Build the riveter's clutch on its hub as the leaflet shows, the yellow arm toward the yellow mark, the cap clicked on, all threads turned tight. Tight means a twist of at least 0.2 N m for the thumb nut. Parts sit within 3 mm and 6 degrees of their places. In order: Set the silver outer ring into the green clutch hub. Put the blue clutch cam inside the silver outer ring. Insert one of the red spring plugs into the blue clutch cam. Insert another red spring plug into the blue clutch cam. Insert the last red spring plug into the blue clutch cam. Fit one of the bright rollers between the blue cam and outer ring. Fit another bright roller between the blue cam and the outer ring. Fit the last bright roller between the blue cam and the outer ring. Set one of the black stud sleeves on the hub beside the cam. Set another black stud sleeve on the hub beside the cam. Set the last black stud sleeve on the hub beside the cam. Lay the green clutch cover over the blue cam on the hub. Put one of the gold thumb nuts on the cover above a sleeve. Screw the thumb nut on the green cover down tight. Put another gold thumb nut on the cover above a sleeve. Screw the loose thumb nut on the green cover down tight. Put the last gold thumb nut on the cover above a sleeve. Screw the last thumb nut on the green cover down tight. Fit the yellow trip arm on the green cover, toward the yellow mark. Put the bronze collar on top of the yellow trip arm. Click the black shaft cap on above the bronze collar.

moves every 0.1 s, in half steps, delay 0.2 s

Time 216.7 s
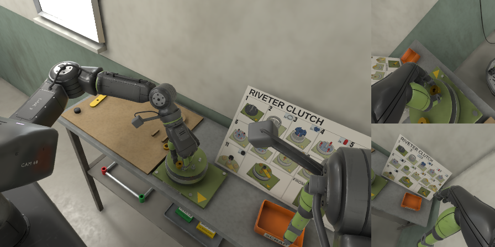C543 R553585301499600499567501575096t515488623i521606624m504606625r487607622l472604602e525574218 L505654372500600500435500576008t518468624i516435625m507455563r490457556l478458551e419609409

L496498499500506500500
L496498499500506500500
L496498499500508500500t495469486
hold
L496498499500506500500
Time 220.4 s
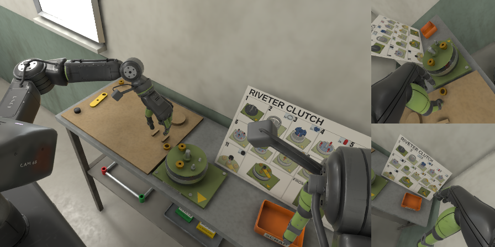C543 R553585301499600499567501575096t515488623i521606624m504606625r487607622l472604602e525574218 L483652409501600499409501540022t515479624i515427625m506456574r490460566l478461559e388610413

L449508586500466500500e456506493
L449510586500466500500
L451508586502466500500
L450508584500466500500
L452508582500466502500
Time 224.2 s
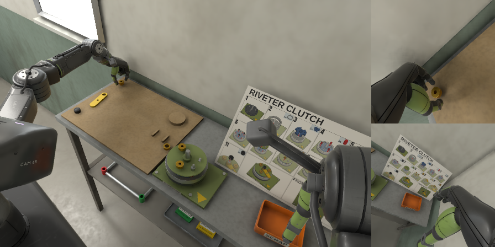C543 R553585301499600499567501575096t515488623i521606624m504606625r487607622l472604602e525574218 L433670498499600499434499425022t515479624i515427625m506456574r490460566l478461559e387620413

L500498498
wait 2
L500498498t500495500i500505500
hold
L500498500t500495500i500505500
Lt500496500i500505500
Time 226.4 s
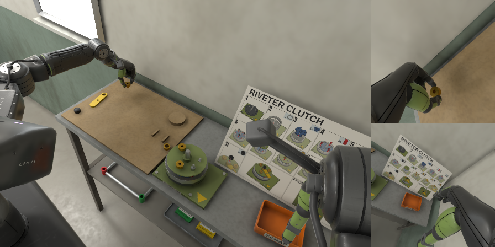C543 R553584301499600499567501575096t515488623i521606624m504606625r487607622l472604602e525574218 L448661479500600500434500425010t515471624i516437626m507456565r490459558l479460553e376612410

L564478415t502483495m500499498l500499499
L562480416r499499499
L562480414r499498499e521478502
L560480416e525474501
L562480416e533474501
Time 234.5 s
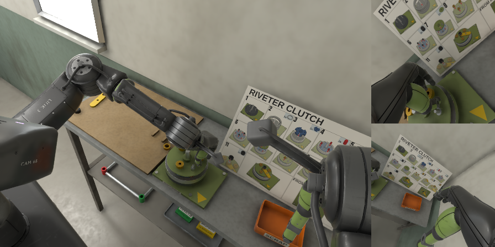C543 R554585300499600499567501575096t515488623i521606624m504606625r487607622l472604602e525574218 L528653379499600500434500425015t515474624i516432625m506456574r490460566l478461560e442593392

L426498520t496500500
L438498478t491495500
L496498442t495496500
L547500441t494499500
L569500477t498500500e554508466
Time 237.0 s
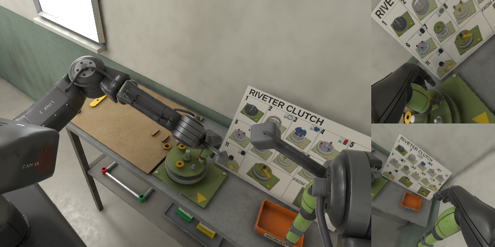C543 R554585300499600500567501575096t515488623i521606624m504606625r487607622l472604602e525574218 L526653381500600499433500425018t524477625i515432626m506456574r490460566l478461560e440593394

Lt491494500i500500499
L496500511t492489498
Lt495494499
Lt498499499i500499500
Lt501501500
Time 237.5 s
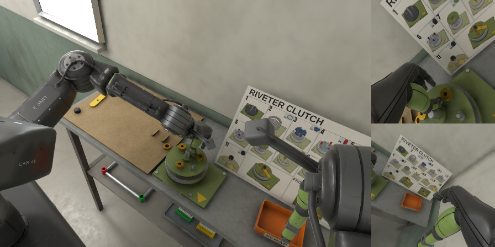C543 R553585301499600499566501575096t515488623i521606624m504606625r487607622l472604602e525574218 L521654386500600500434500425014t514473624i515432625m506456574r490460566l478461560e435593398

L496496499
L496496499
L498496498
hold
hold
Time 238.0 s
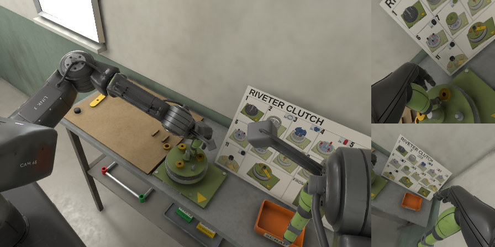C543 R553585301499600499567501575096t515488623i521606624m504606625r487607622l472604602e525574218 L521654386500600500434500425015t514474624i516432625m506456574r490460566l478461560e435593398

hold
L474498473t501501500
L458498443
L493498436e526486476
L541500444
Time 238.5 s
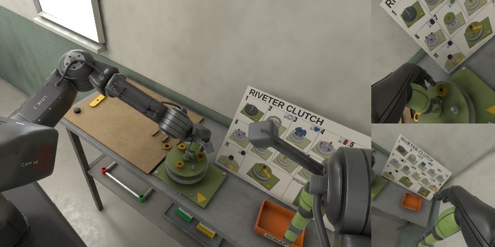C543 R553585301499600499567501575096t515488623i521606624m504606625r487607622l472604602e525574218 L517653380500600500434500425014t517472624i515431625m506456574r490460566l478461560e434592397

L565500478i501508500
L556500523t508500501i502512499
L506500556i500505500
L451498559t501500500i500501500e445496538
L428498517e447484528
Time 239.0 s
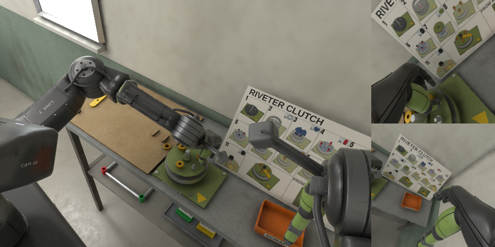C543 R554585300499600499567501575096t515488623i521606624m504606625r487607622l472604602e525574218 L527654380499600500434499425016t517475624i515433625m506456574r490460566l478461560e441594394

L436500477t492496500i500499500e473482508
L492498444t495496500
L547498443t496498500
L570500475t498499500
L557502519t505501500i502511499
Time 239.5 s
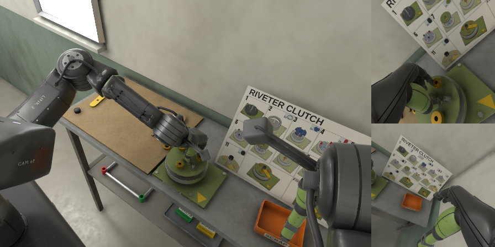C543 R552584302499600499566501575096t515488623i521606624m504606625r487607622l472604602e525574218 L520653376500600501435501424019t510473624i514423626m506456574r490460566l478461560e439591394

L502498557i500504499e481508518
L447496560i500501500e444492536
L428496519
L440498476t492496499
L496500442t495496500
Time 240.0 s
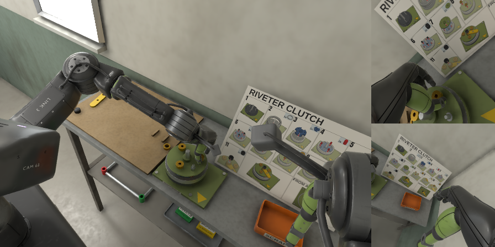C543 R553585300499600499567501575096t515488623i521606624m504606625r487607622l472604602e524574218 L519654382500600500434500425018t518478625i515432625m506456574r490460566l478461560e434592397

L547500441t495500500
L568500476t498500500
L555500521t506502501i502511499e528514486
L502498557i500503500e481504516
L449496560e445496538
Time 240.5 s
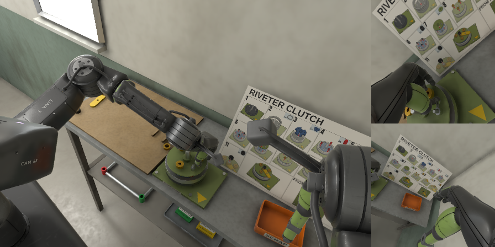C543 R554585300499600499567501575096t515488623i521606624m504606625r487607622l472604602e525574218 L528654377499600500434500425015t514474624i516431626m506456574r490460566l478461560e443593392

L428498517e449490529
L432498480t492495499e468486513
L465498469t495496499e488490502
L489500486t494500499e500496498
Lt495500499
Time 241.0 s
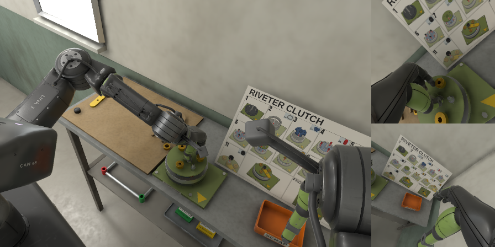C543 R553584301499600499567501575096t515488623i521606624m504606625r487607622l472604602e525574218 L515654379500600500434500425015t517474624i515432626m506456574r490460566l478461560e433591398

Lt497500500m500500501
L501498496i500500499
L529498473
L558498455t500499500
L571498477t502500500
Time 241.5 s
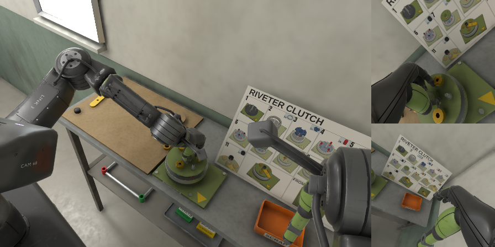C543 R552584301499600499566501575096t515488623i521606624m504606625r487607622l472604602e525574218 L518654377500600501435500424020t512474624i513423626m506456574r490460566l478461560e435591396

L555500521t507501501i502511499e526514488
L504498556t505502501i500504500e481504516
L449498560t502501500i500501500e445496538
L426498518t498500500
L436500477
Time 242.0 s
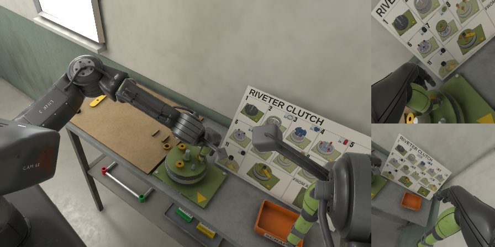C543 R554585300499600500567501575096t515488623i521606624m504606625r487607622l472604602e525574218 L522654382500600500434500425021t525480625i515432625m506456574r490460566l478461560e437593396

L494500444t494496499
L547498441
L570498475t499500500i501503500e554508464
L559500518i502511499e527512484
L503498554t503502501i500504500e481508518
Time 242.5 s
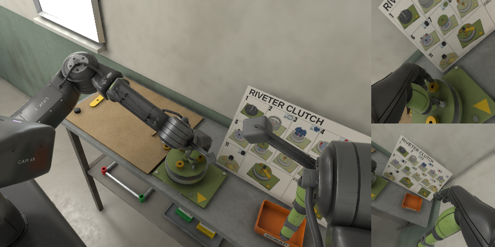C543 R553585301499600499566501575096t515488623i521606624m504606625r487607622l472604602e525574219 L524654375500600500434500425015t512473624i515429626m506456574r490460566l478461560e442592392

L453496559i500501500e449498537
L450496523
L471498488502496500500t489500500
L493496479500488500500t488496499
L508498480500478500500t494498499
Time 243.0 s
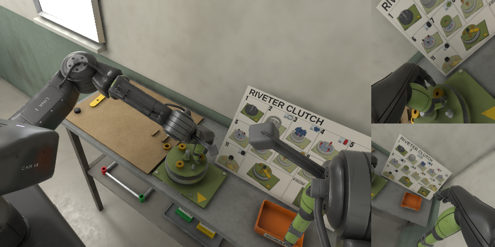C543 R552584301499600499566501575096t515488623i521606624m504606625r487607622l472604602e524574218 L521654380501600500436500423016t517476625i515432625m506456574r490460566l478461560e436592396

L508498488500472502500t497499500
L501498496500472502500t499500500
L496496501500472500500t502500500
L494498501500472500500
L496498501502472500500t501500500
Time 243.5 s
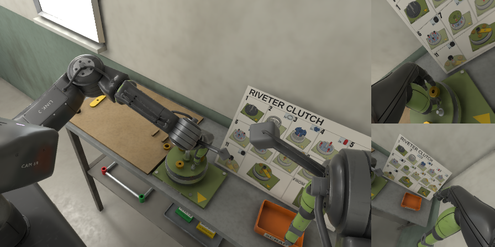C543 R553585300499600499567501575096t515488623i521606624m504606625r487607622l472604602e525574218 L522654379500600500458500409015t515475624i515432625m506456574r490460566l478461560e443592391

L498498500502474500500
L500498498500484500500
Le505494493
hold
hold
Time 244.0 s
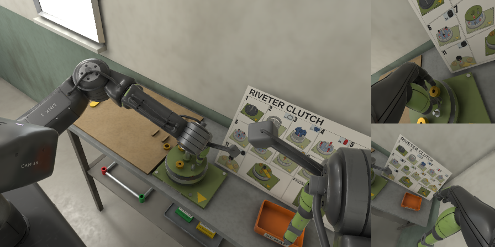C543 R553585300499600499567501575096t515488623i521606624m504606625r487607622l472604602e525574218 L522654379500600500472500404015t515475624i515432625m506456574r490460566l478461560e447591387

hold
hold
L496500501
L496500503
hold
hold
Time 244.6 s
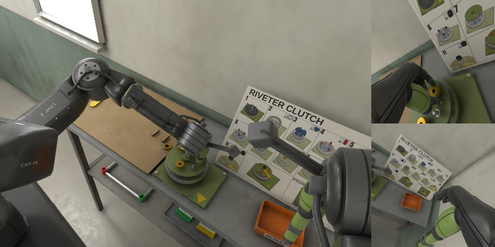C543 R553585300499600499567501575096t515488623i521606624m504606625r487607622l472604602e525574218 L522654379500600500472500404015t515475624i515432625m506456574r490460566l478461560e447591387

hold
Lt500495500i500505500
L496498501500502500500
Lt500495500i500505500
L498498498500502498500t500497499i500505499
L498498498500504500500t501489497i502512496m500500498r500500498l501500498
L496498501500506500500t501481494i503520493m500500497r500500497
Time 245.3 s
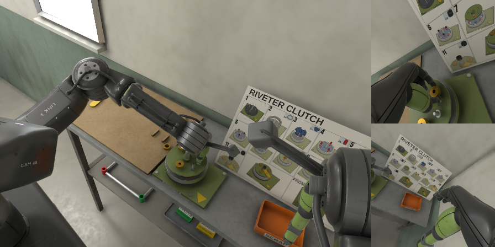C543 R553585300499600499567501575096t515488623i521606624m504606625r487607622l472604602e525574218 L522654379500600500471500404011t515472625i515434626m506456574r490460566l478461560e447591388

L496498501500510500500t501480493i503521492m500500497l501500497
L496498499500516500500t501479493i503521492m500500497r500500497
L496496499500520500500m500500497r500500497l501500497
L496496501500522500500m500500497r500500497
L496498501500524498500t499480493m500500497r500500497l500499498
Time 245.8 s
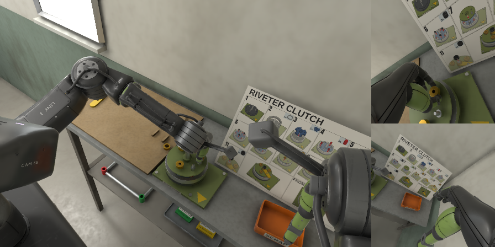C543 R553585300499600499567501575096t515488623i521606624m504606625r487607622l472604602e525574218 L522654379499600500459500409008t517470624i515436625m506456570r490460562l479461556e444591390

L498496500500522498500m500500497r500499497l500500498
L498496500500516500500
L498498500500510500500t496481494m500500497r500499498l500499498
L496496501500508500500
L496496501500508500500
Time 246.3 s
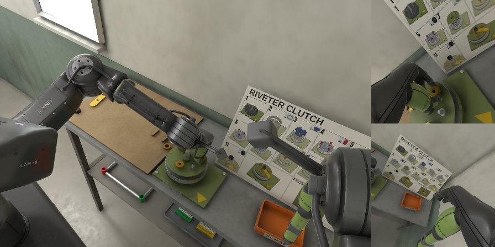C543 R553585300499600499567501575096t515488623i521606624m504606625r487607622l472604602e525574218 L522654379500600500445500416008t519469624i515437625m506456566r490459558l479461553e441592393

L496498501500508498500t495481493m500499498r500499499l500499499
L496498501500508498500
L496498501500508500500
L498498500500508500500t494480493r499499499
L498498500500510500500
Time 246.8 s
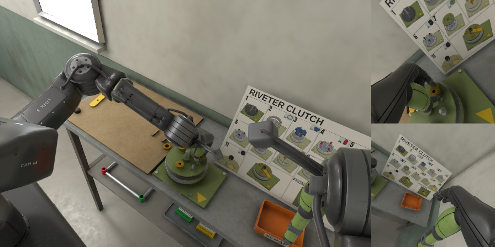C543 R553585300499600499567501575096t515488623i521606624m504606625r487607622l472604602e525574218 L522654379500600500439500421009t519469624i515437625m506455563r490458557l478459551e439593394

L498498500500500500500
hold
hold
L496498501t493481493
hold
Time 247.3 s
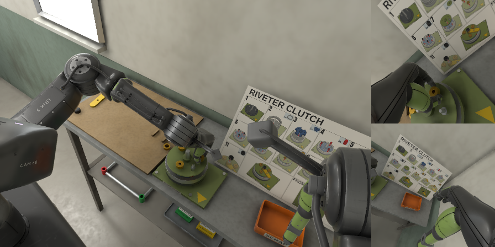C543 R553585300499600499567501575096t515488623i521606624m504606625r487607622l472604602e525574218 L522654379500600500438500421009t518469624i515437625m506455563r490458556l478459551e439593394

Lt493480493i504522492
L496498501500502500500t495471487i505530486r500499500
L496498501500506500500t496469487i506532485
L496498501500508500500
L496498501500510500500t495470487
L494498501500512500500
L495498503500514500500
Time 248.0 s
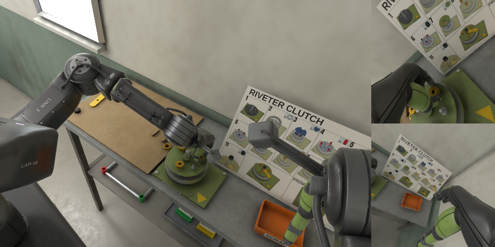C543 R553585300499600499567501575096t515488623i521606624m504606625r487607622l472604602e525574218 L522654379500600500435500424007t518469624i516438625m506455563r490457556l478459551e439593395

L495498503500514500500
L495498503500514500500
L495498503500516500500
L495498503500516500500
L495498503500514500500
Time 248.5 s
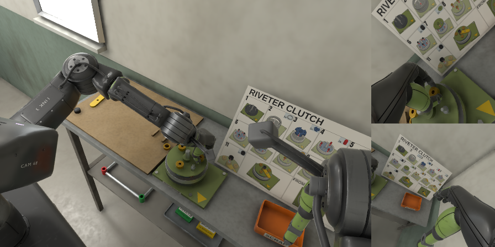C543 R553585300499600499567501575096t515488623i521606624m504606625r487607622l472604602e525574218 L522654379500600500427500432007t518469624i516438625m506455563r490457556l478459551e436594397

L496498503500514500500t493470486
L496498503500514498500
hold
L495498503500506500500
L495498503500506500500
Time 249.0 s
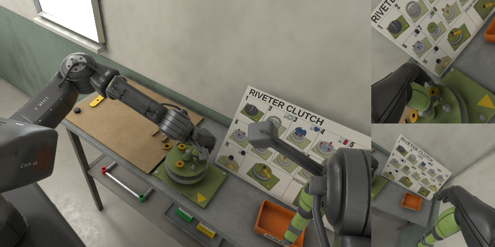C543 R553585300499600499567501575096t515488623i521606624m504606625r487607622l472604602e525574218 L522654378501600500419501441007t519468624i515437625m506455563r490457556l478459551e434595399

L495498503500506500500t492471486i506532484r500500499
L495498505500506500500
L497498505500506500500
L495498503500506500500t491470487
L495498503500508500500
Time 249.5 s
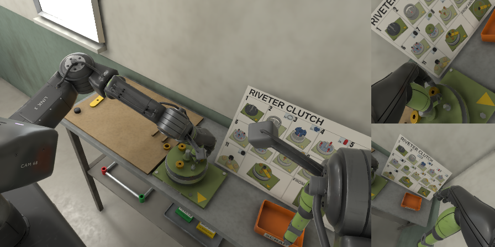C543 R553585300499600499567501575096t515488623i521606624m504606625r487607622l472604602e525574218 L522654378501600500417501444007t519468623i516438625m506455563r490457556l478459551e433596400

hold
L495498505500506500500
L495498505500506500500
L496498503500506500500t490469486
L496498503500506500500
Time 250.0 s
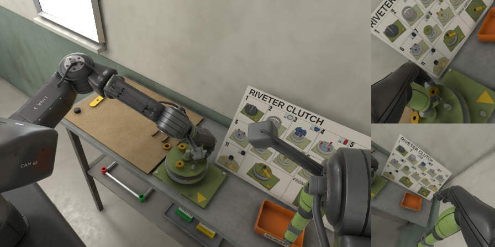C543 R553585300499600499567501575096t515488623i521606624m504606625r487607622l472604602e525574218 L522654378501600500414501448008t519469624i516438625m506455563r490457556l478459551e432596400

L497498505500506500500e498494498
L495498505500506500500
L492498512502506502500t504470487i504526487
hold
L491496516502506500500
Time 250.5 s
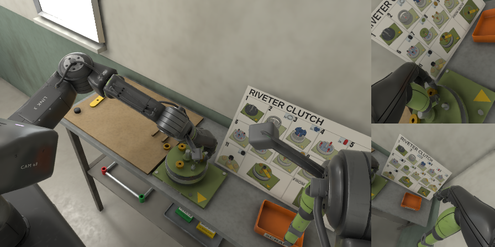C543 R553585300499600500567501575096t515488623i521606624m504606625r487607622l472604602e525574218 L523654377501600499412500453002t513467623i517444623m506455563r490457556l478459551e432596400

L491496514502510500500t497480490i504524487
L491498514500512500500
L491496514500512502500
L491496516502512502500
L491496516502512500500t498479490i504523489
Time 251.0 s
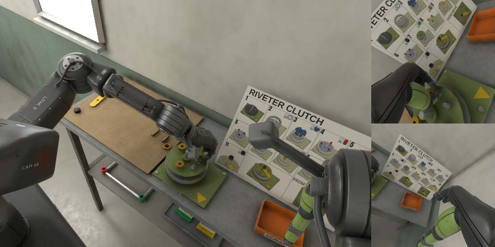C543 R553585300499600499567501575096t515488623i521606624m504606625r487607622l472604602e524574218 L523654377501600499408500462000t521460621i517444623m506455563r490457556l478459551e430597402

L491496514500512500500
L491496514500512500500
L493498516502512500500i505524487
L493498514502512500500
L491496514500512502500
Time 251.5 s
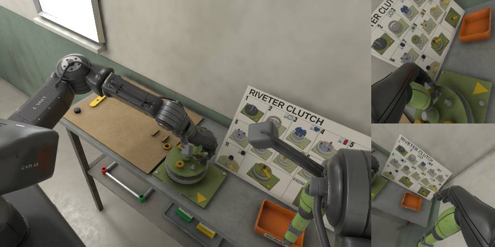C543 R553585300499600499567501575096t515488623i521606624m504606625r487607622l472604602e524574219 L523654377501600500403501476000t523459621i516443623m506455563r490457556l478459551e428599403

L491496516500512502500
L493496514502512500500
L491496514502512500500
L491496514500512500500
L493496514500510500500
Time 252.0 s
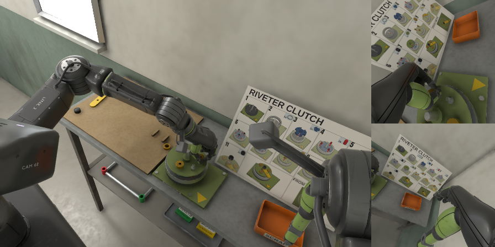C543 R553585300499600499567501575096t515488623i521606624m504606625r487607622l472604602e524574218 L523654377501600500401501487000t524458621i516443623m506455563r490457556l478459551e427601404

L493496514500506500500
Lt495488494i505526487
Li505526488
hold
L496498501500500500500t494489495i505527487
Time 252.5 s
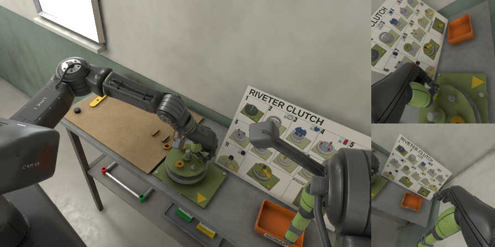C543 R553585300499600499567501575096t515488623i521606624m504606625r487607622l472604602e524574218 L523654378501600499400501495000t525448617i517444624m506455563r490457556l478459551e427603405

Lt495488494i506528486
Lt495487493
Lt495486492i506528485
hold
L496498499500500500500
hold
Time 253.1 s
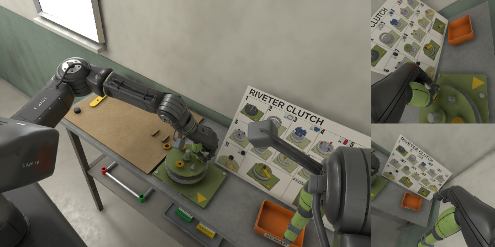C543 R553585301499600499567501575096t515488623i521606624m504606625r487607622l472604602e525574218 L524654377501600499400501495000t524449618i516446624m506455563r490457556l478459551e427603405

hold
Lt496486492i505526486
L498498498t496487491
Li505525486
hold
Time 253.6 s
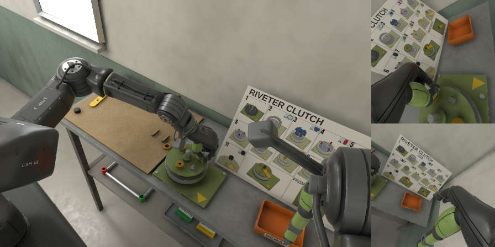C543 R553585301499600499567501575096t515488623i521606624m504606625r487607622l472604602e525574218 L524654377501600499400501495000t525449618i517447624m506455563r490457556l478459551e428603405

Lt496487491i504524487
Lt499489492i504522488
Lt496500498i501511495m500500502r500501502l500501501
Lt493519503i497490503m500501507r500501504l501501503
Lt492528504i496476504m500503508r500502508l501502507
Lt492531505i496476504m500501508r500501505
Lt491529506m500500505
L495500505t491519503m500500502r500500502l500500502
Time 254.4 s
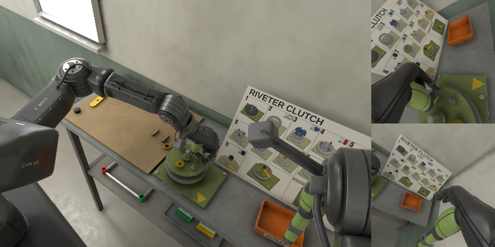C543 R553585300499600499567501575096t515488623i521606624m504606625r487607622l472604602e525574218 L524654377501600499400501495013t521471620i514428627m506457571r490459563l479461557e428603404

Lt497504501m500499502l500500502
Lt498498501r500500502
Lt498496501r500500502
Lt498495501
Lt499495501
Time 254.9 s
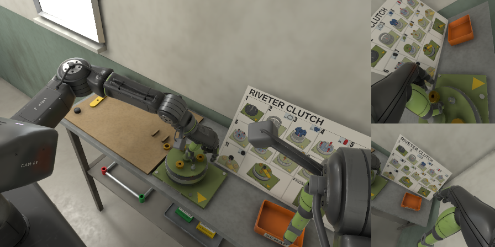C543 R553585300499600499567501575096t515488623i521606624m504606625r487607622l472604602e525574218 L524654377501600499400501495029t515484624i513423628m507456574r490459565l478461559e428603405

Lt499496501
Lt501499500
hold
hold
hold
